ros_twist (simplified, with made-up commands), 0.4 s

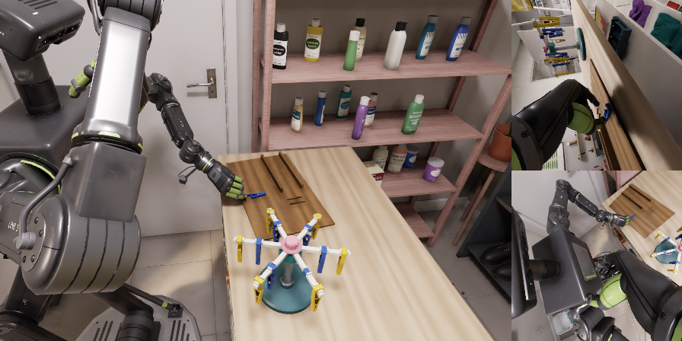R 173 -91 526, -82 1 -57, 42 68 -60, 49, tips 15 15 124, 21 79 125, 4 79 125, -12 80 122, -27 82 110. L 423 240 39, 77 24 -59, -29 96 0, 14, tips 15 -27 124, 15 -68 126, 6 -44 74, -10 -40 66, -21 -39 59. Base. Camera 437 -623 759, 3 81 -59, 100 -2 2

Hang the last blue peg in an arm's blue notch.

right_twist: {linear: {x: 0.000, y: 0.000, z: 0.000}, angular: {x: 0.00, y: 0.00, z: 0.00}}
right_gripper: {position: 0.050}
right_thumb: {thumb_x: 0.000, thumb_y: 0.000, thumb_z: 0.000}
right_index: {index_x: 0.000, index_y: 0.000, index_z: 0.000}
right_middle: {middle_x: 0.000, middle_y: 0.000, middle_z: 0.000}
right_ring: {ring_x: 0.000, ring_y: 0.000, ring_z: 0.000}
right_little: {little_x: 0.000, little_y: 0.000, little_z: 0.000}
left_twist: {linear: {x: 0.002, y: -0.004, z: -0.014}, angular: {x: 0.00, y: 0.02, z: -0.02}}
left_gripper: {position: 0.014}
left_thumb: {thumb_x: 0.000, thumb_y: 0.000, thumb_z: 0.000}
left_index: {index_x: 0.000, index_y: 0.000, index_z: 0.000}
left_middle: {middle_x: 0.000, middle_y: 0.000, middle_z: 0.000}
left_ring: {ring_x: 0.000, ring_y: 0.000, ring_z: 0.000}
left_little: {little_x: 0.000, little_y: 0.000, little_z: 0.000}
cmd_vel: {linear: {x: 0.000, y: 0.000}, angular: {z: 0.000}}
